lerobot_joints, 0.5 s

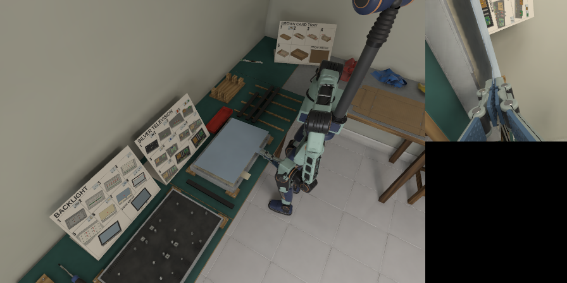R joints -93 86 10 88 -66 98 87, 201 333 66, 94 -34 -6, 6 0 100, 0. Torso joints 444. Base. Camera 51 1267 1226, 28 -58 -76, -90 -44 0
{"j1.pos": -93.5, "j2.pos": 86.0, "j3.pos": 9.8, "j4.pos": 87.7, "j5.pos": -66.3, "j6.pos": 98.3, "j7.pos": 87.0, "grip.pos": 0, "t1.pos": 444.3, "forward.pos": 0.0, "left.pos": 0.0, "turn_left.pos": 0.0}

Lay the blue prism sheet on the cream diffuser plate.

{"j1.pos": -93.9, "j2.pos": 87.7, "j3.pos": 9.6, "j4.pos": 85.7, "j5.pos": -66.2, "j6.pos": 98.5, "j7.pos": 87.1, "grip.pos": 0, "t1.pos": 444.3, "forward.pos": -0.1, "left.pos": 0.2, "turn_left.pos": 0.0}
